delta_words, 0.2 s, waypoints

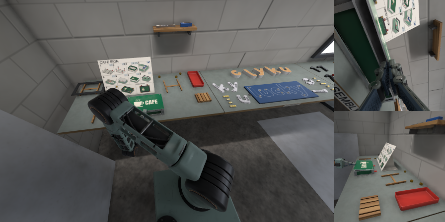R -158 621 502, 16 2 99, -1 -100 2, 2. Base. Head -8 50. Camera 690, 0 77 64, 100 0 0

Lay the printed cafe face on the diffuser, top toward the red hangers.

R up 4 tipnear 2 ccw 1 open 3 B500500500 E504498
